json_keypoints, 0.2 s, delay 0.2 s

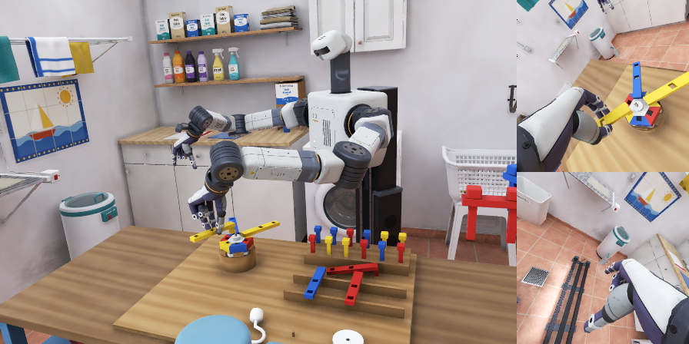R 583 -340 151, 3 2 -100, 51 -86 0, 72, tips 16 -12 123, 15 105 123, 6 43 75, -10 40 66, -22 39 59. L 659 338 149, 0 -1 -100, -29 96 -1, 16, tips 15 -31 124, 24 -62 125, 6 -62 125, -10 -43 56, -22 -42 51. Base. Camera 901 1292 570, -35 -89 -28, -92 38 -8
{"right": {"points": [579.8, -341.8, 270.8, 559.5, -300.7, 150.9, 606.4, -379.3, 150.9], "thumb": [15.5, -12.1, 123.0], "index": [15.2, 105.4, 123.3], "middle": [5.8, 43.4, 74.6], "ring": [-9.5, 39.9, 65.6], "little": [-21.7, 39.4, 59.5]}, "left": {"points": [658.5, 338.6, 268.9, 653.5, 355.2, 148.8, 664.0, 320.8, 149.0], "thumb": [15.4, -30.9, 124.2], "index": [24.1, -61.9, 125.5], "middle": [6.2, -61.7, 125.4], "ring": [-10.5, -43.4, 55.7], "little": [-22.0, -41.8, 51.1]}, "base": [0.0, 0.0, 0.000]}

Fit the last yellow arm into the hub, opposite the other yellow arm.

{"right": {"points": [579.2, -341.2, 271.3, 558.9, -300.1, 151.3, 605.8, -378.6, 151.3], "thumb": [15.4, -12.5, 123.3], "index": [15.2, 105.5, 123.3], "middle": [5.7, 43.4, 74.8], "ring": [-9.5, 39.8, 65.6], "little": [-21.3, 39.4, 58.9]}, "left": {"points": [670.7, 325.8, 243.9, 668.3, 336.1, 123.9, 674.0, 315.5, 123.9], "thumb": [17.0, -48.3, 118.7], "index": [22.8, -53.7, 123.0], "middle": [5.7, -53.4, 122.1], "ring": [-10.7, -43.7, 55.4], "little": [-21.4, -40.8, 51.9]}, "base": [-0.2, 0.1, 0.000]}
